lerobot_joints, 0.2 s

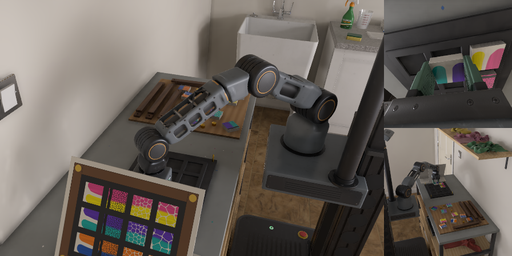R joints -45 55 63 0 62 -45, 477 420 52, 0 0 -100, 100 1 0, 51. Torso joints 489. Base. Camera 221 1071 737, 19 -82 -54, -97 -25 4
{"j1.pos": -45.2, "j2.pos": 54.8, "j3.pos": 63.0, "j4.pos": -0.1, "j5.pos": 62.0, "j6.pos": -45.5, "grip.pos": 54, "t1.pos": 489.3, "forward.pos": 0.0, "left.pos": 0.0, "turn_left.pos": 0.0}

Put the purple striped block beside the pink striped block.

{"j1.pos": -45.2, "j2.pos": 56.0, "j3.pos": 63.2, "j4.pos": -0.1, "j5.pos": 60.6, "j6.pos": -45.4, "grip.pos": 43, "t1.pos": 489.3, "forward.pos": 0.0, "left.pos": 0.0, "turn_left.pos": 0.0}
